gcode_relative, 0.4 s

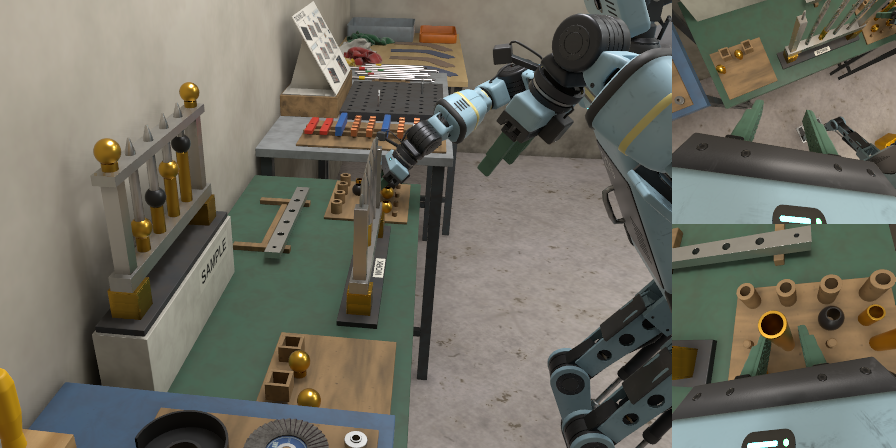R 628 -356 38, 67 12 -73, 18 -98 0, 39. L 380 339 396, 41 -29 -86, -57 -82 0, 56. Base. Camera 495 1244 718, 12 -89 -44, -99 -14 0

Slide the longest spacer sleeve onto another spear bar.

T1 G91 G1 X0.1 Y0.0 Z1.0 A0.0 B0.0 C0.0 S1.1
